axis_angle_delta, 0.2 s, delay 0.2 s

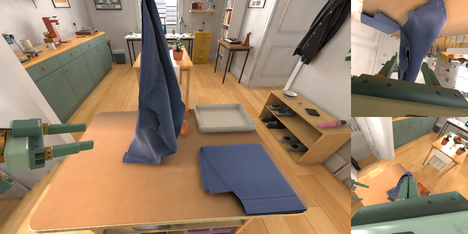R 579 25 557, 64 50 -58, 75 -57 34, 2. L 429 215 271, 54 -73 -41, 80 60 1, 66. Base. Head -3 38. Camera 177 -3 524, 78 -3 -62, -4 -100 0

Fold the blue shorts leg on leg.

right position: 0.3 0.0 0.1; rotation: 0.20 -0.28 -0.94 1.1; gripper: 0.3
left position: -0.1 0.0 0.0; rotation: -0.02 0.21 0.98 0.9
base: 0.0 0.0 0.0
